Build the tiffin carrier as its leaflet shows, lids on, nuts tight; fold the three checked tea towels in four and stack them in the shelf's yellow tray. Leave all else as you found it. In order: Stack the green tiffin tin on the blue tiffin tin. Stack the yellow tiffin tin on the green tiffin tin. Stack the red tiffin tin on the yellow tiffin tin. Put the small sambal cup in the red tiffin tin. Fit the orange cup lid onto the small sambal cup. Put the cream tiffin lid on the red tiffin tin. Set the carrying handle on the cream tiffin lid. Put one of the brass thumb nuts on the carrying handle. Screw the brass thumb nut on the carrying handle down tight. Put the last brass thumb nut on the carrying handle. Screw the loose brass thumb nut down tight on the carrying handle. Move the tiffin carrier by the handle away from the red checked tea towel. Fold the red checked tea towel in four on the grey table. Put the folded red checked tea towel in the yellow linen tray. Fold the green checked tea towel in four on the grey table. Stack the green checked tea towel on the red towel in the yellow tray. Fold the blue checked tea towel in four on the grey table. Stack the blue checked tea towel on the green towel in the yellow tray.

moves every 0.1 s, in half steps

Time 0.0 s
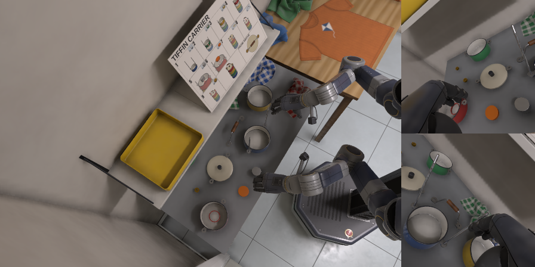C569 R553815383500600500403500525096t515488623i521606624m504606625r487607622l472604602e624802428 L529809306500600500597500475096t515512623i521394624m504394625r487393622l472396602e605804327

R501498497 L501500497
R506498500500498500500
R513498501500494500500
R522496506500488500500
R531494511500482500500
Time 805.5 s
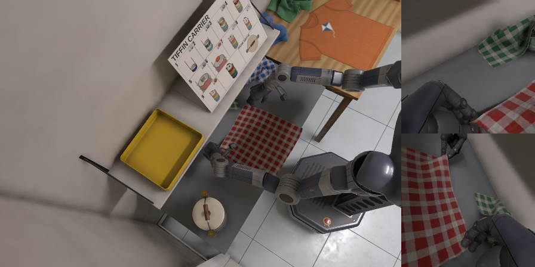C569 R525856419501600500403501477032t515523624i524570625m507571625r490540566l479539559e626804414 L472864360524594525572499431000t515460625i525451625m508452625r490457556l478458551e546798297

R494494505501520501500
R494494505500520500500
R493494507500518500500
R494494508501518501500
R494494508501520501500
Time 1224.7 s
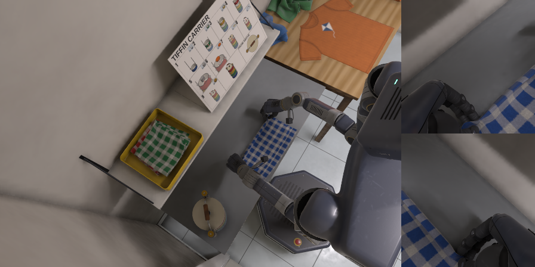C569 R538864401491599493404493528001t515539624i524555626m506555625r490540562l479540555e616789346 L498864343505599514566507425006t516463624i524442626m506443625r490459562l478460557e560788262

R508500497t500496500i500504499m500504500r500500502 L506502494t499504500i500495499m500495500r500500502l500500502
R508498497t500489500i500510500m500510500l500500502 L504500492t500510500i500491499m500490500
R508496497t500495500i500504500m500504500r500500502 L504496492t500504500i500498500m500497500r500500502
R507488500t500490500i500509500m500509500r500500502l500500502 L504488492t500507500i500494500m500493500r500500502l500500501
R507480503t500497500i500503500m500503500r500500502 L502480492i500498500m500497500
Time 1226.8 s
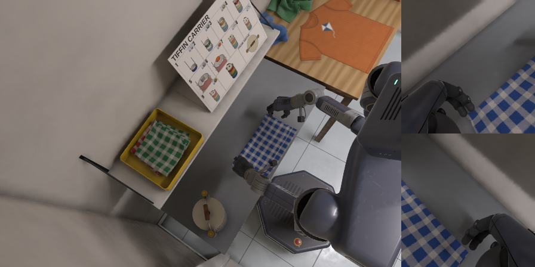C569 R548851397491599493404493529040t515520624i524574625m506574625r490540566l479539559e629785341 L505851335505599514567507426040t515481624i524426625m506426625r490459566l479460560e578783261

R518504466503506498500 L537504497494498502500
R521504462503508498500 L541504497493498504500
R514500474 L528502498e522488497
Le497500485
R499500498 L499500498i500499500e487506480
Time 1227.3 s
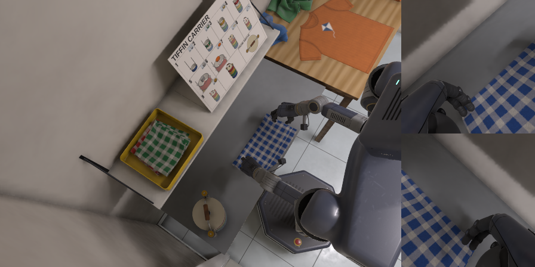C569 R552852390492600496406494533041t515519624i524574625m506574625r490540566l479539559e636781337 L513852334503599510567505426041t515481624i524426625m507425625r490459566l479460560e583780261

R504504488501502497500 L511502498498498501500e502498489
R513504470502504496500 L531504496495498503500
R516502470503506498500 L536504496495498503500e527484504
R511500483 Le506494494
R504500495500500500500 L504498499e489504483
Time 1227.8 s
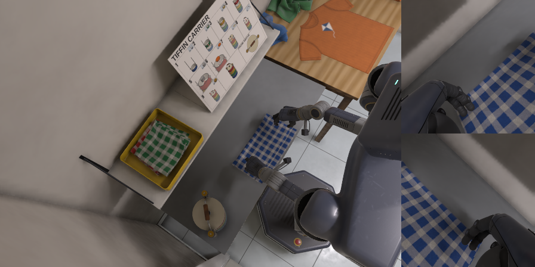C569 R554853386494600498407495536041t515519624i524574625m506574625r490540566l479539559e639779334 L518853333501600507568505427041t515481624i524425625m507425625r490459566l479460560e587778259

R502502492499500498500i500501500m500501500 L504502499498500501500e491504487
R507508478501504497500 L521510498496498501500
R516514466503504498500 L536516496496498501500t500501500
R520520465502504499500 L536520496
R519526471 L533526495498500501500
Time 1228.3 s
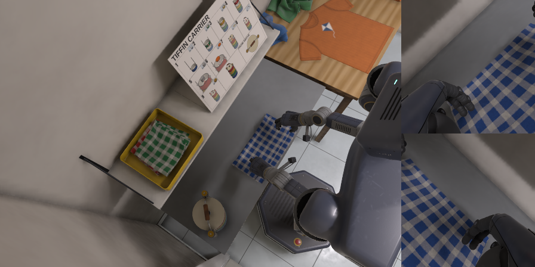C569 R557856380496600498408496538042t515519624i524575625m506575625r490540566l479539559e642776331 L524856333500600505569503428042t515481624i524425625m507425625r490459566l479460560e590776259

R513530477 L524530496498500501500
R506530484 L515532497
R503530491 L509530499
R499528496 L502526499
R501522497 L500520500
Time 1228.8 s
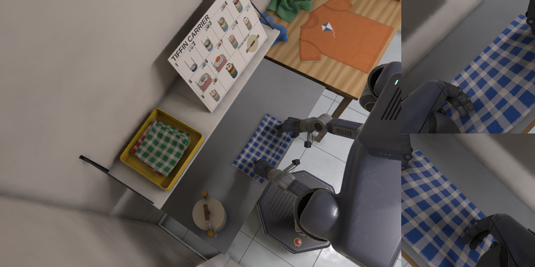C569 R559864376496600498408497538042t515519624i524575625m506575625r490540566l479539559e643776332 L528864333499600504569503428042t515482624i524425625m507425625r490459566l479460560e591775261

R502516499 L500516500
R500512500 L501512497
R500508500 L501508497
R500504500
hold
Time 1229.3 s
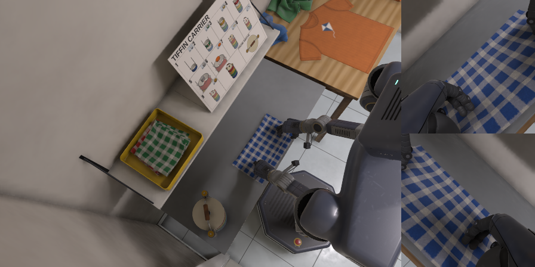C569 R559867376496600498408497538042t515519624i524575625m506575625r490540566l479539559e642777334 L528867332499600504569503428042t515482624i524425625m507425625r490459566l479460560e589776262

hold
Rt500501500i500498500m500498500 Lt501499500i500502500m500501500
R503500498t501503500 L503500498t501494500i500503500m500503500
Rt500502500i500497500m500497500 Lt501488498i499506499m500506498r500500497l500500497
R503500498t501504500i499498500r500500499 L502500496t501482496i499508498m499509497
R503500498t500502500i500498500m500497500r500499500 L502500496t501485497i499508499m499508498
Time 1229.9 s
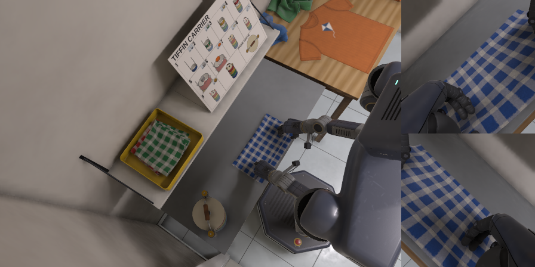C569 R560867376496600498408497538036t515522624i524572625m506572625r490540566l479539559e643777334 L528867332500600504569503428021t516468622i523432624m506433623r490459563l479460557e590776262

R502500496t500504500m500498500r500500499 L502500496t501490498i500506499m500506499r500500497l501500498
R502500496t501510498i500495499m500495498r500500498l500500498 L502500496t500495500i500505500m500505500l501499498
R505500497t501516497i499492499m500492498r500500497 L502500496t499511503i501495501m501496502r500500504l500501503
R503500498501500502500t501515496i499492498r500500497l501500497 L502500496501500502500i501496502r499499504l500500502
R503498498t501510497i499494499m500494499r500500497 L502500496t499510503i501497501m500497502
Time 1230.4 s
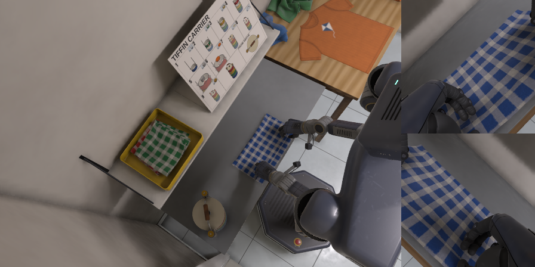C569 R560867375495600499408496538011t516538621i523564624m506564623r490540563l479539557e644776334 L529867331499600504569504428024t515471623i524432625m507433625r490459565l479461558e590775261

R505500497t500506498i500495499m500495499r500500497l501501498 Lr500500502l500500502
R503500498t500504500i500496500r500500497l500500498 L502500496t500496500i500502500m500502500r500501501l500500501
R503500498t500503500i500496500m500497500r500500497l500500498 Lt501489497i499505499m500505498r500501498l500500499
R503498498501500502500t499488504i501506502m500505503r500500505l500499504 L502502496t501483495i499508498m500508497r500500497
Rt499493503i500503501m500502502r500501505 L502500496503500501500t501485496i499507498r500500497l501500497
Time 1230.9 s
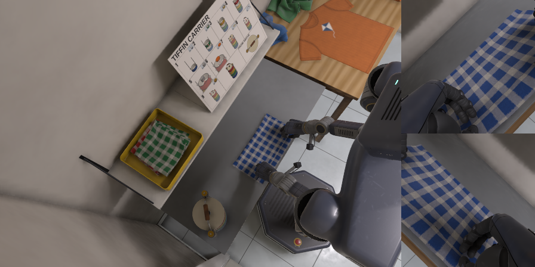C569 R562867375494600499408495538010t516537622i523562624m506562624r490539562l479539557e645776335 L529867331499600504569504428005t516459621i523439624m506439623r490460564l478460557e591775261

R503500498t499489504i501503502m500503502r500499503l500500502 L502500496i499505499r500500497l501499498
Ri500500501r500500502l500500502 L501500497m500502500r500500497l501499498
Lt499515505i501495502m500495503r500500502l500500502
R499500498 Li501495502m500495503r500500504l500500503
hold
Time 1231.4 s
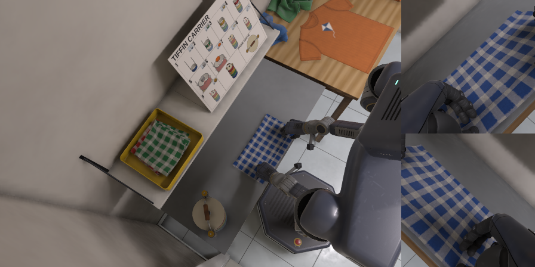C569 R562867375494600499408495538017t515531625i523563626m506563625r490540566l479539560e645775335 L530867330498600506569505428013t516465624i523438625m506438625r490460565l479460558e591775260

Lt499507501r500500502l500500502
Ll500501501
Lt499505500
Lt500505501
Rt500498500
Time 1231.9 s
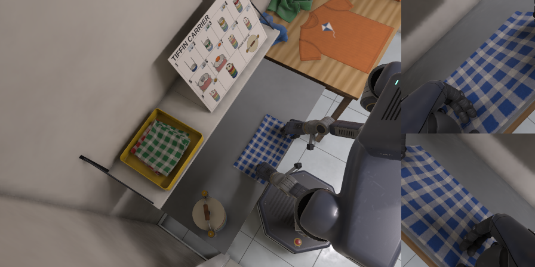C569 R562867375494600499408495538017t515531625i523563626m506563625r490540566l479539560e645776335 L530867330499600505569505428017t515469624i523437625m506437625r490460566l478461559e591775260

Lt500504501
hold
R500498500t500498500i500501500m500501500 L502498499t500504501i500499500m500499500
R500490500 L500492500
R498480501t500497500i500502500m500502500 L497484499t499504500i500498500m500498500
R497476502t500499500 L497480499t500500499i500499500m500499500
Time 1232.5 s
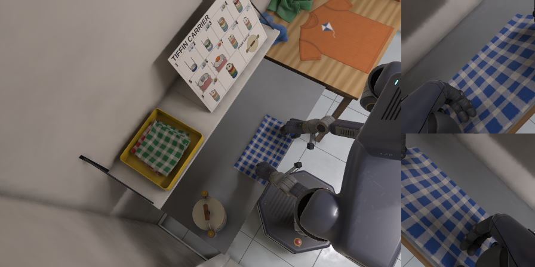C569 R562864375494600499408495538022t515528624i523565626m506564625r490540566l479539560e646775334 L529865330499600505569505428023t515474625i523436625m506436625r490460566l478461559e591774259

R493474504t500499500i500502500m500502500 L497478499i500498500m500498500
R489472512499502498500 L493476497
R482470519497504499500t500499500i500502500m500502500 L489478495499502498500t500501500i500498500m500498500
R476468525496504498500 L486478493499502496500
R477470530496506498500t500497500i500502500m500503500 L481476489499502496500t500502500i500498500m500498500
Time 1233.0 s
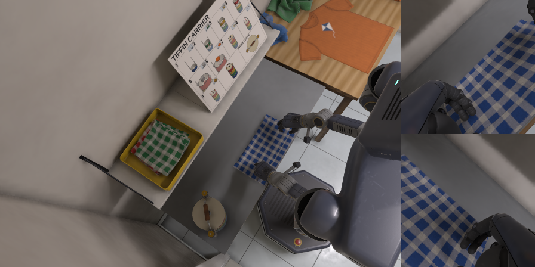C569 R558857379495600497409497540025t515527624i524567626m506567625r490540566l479539560e642776331 L528859330500600505568504427025t515473624i524433625m506433625r490460566l478461559e591774256

R475470531496506498500t500498500m500502500 L480476487499504496500m500498500
R477470527496504498500t500498500i500502500m500502500 L481478489499504496500t500502500i500498500m500498500
R481476522496504498500 L483480489499502496500
R485482517497504499500 L489484491499502496500m500499500
L494490494
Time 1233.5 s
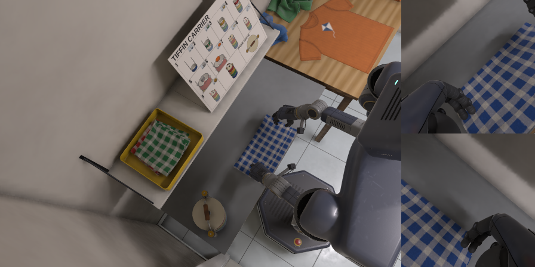C569 R552850386497600494411500545029t515525624i524569626m506569625r490540566l479539560e636780332 L523853327505600504566500425030t515475624i524431625m506431625r490460566l478461559e586776250

R499498503
hold
hold
L498506494
L496512491
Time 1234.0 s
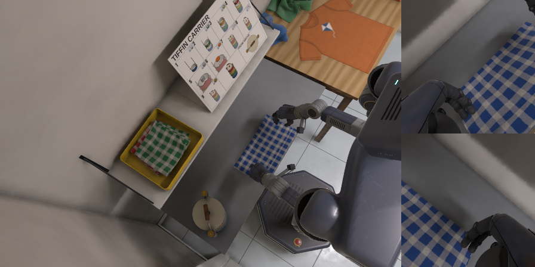C569 R552850387497600494411500545030t515525624i524569626m506569625r490540566l479539560e635780332 L522854326505600504566500425030t515475624i524431625m506431625r490460566l478461559e585777249

L495514489498500501500
L497516488
L496516486498500504500
L496516486
L497514488
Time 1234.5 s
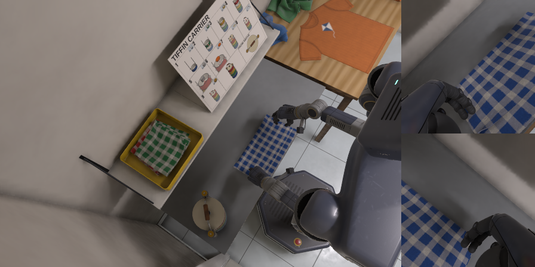C569 R552850387497600494411500545030t515525624i524569626m506569625r490540566l479539560e635780332 L521859323503600503566500425030t515475624i524431625m506431625r490460566l478461559e584777249

L496512491498500501500
L497506495
hold
L502500499
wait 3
L504508499
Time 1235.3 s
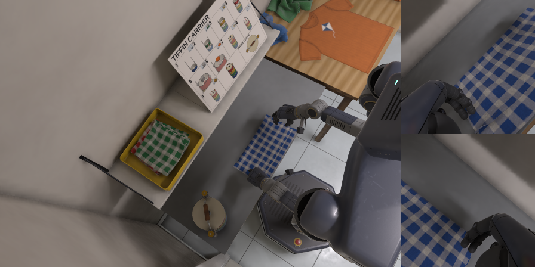C569 R552850387497600494411500545030t515525624i524569626m506569625r490540566l479539560e635780332 L521860322502600502566500425030t515475624i524431625m506431625r490460566l478461559e584777248

L506516498
L504520499
L502520499
L500516500
L500512500
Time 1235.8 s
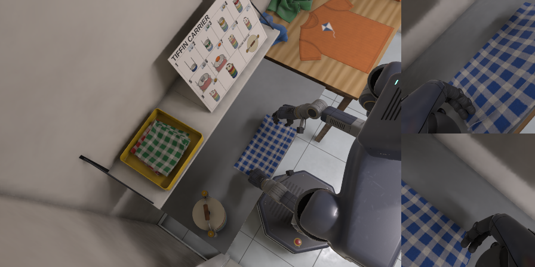C569 R552850387497600494411500545030t515525624i524569626m506569625r490540566l479539560e635780332 L521865322502600502566500425030t515475624i524431625m506431625r490460566l478461559e583778249

L500510500
L501508497
L501504497
hold
L500500500
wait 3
Lt500496500i500505500m500505500
